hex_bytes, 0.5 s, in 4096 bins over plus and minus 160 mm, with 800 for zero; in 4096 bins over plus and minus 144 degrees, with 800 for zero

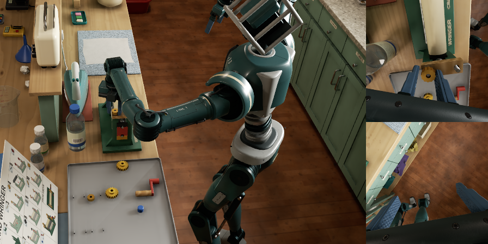R 238 1093 1953, -23 97 12, 50 1 87, 110. L -156 1222 1459, 0 100 0, 98 0 -19, 31. Base. Camera 2286, 6 65 76, 100 -9 0

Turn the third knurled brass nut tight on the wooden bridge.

8008008008008008000007FB804802801803A07D63800800800
